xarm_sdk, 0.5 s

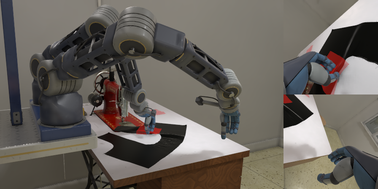R 707 -387 114, 0 0 -100, 83 55 0, 49, tips 13 9 104, 18 70 105, 3 70 105, -10 70 102. L 598 -21 11, 1 1 -100, -82 -57 -1, 13, tips 13 -28 103, 18 -53 104, 4 -55 104, -10 -52 102. Camera 46 -1087 455, 42 88 -22, 90 -43 1
right.set_servo_cartesian([706.8, -387.1, 113.6, 179.9, -0.2, 123.5])
right.set_gripper_position(514)
right.move_thumb(12.9, 8.6, 104.4)
right.move_index(17.7, 69.9, 105.3)
right.move_middle(3.4, 70.0, 105.5)
right.move_ring(-10.2, 69.8, 102.3)
left.set_servo_cartesian([597.9, -21.0, 11.4, -179.3, 0.2, -55.5])
left.set_gripper_position(140)
left.move_thumb(13.3, -28.1, 102.8)
left.move_index(17.6, -53.0, 104.2)
left.move_middle(3.5, -55.0, 104.1)
left.move_ring(-10.4, -52.2, 102.3)

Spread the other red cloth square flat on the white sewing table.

right.set_servo_cartesian([710.1, -371.4, 111.4, 179.9, -0.3, 125.8])
right.set_gripper_position(520)
right.move_thumb(12.2, 7.9, 104.6)
right.move_index(17.7, 69.0, 105.2)
right.move_middle(3.3, 70.0, 105.5)
right.move_ring(-10.1, 70.0, 102.3)
left.set_servo_cartesian([596.4, -21.5, 20.0, -178.8, 0.1, -55.2])
left.set_gripper_position(180)
left.move_thumb(12.8, -24.0, 104.3)
left.move_index(17.7, -54.2, 104.8)
left.move_middle(3.5, -54.8, 104.2)
left.move_ring(-10.4, -49.7, 102.3)
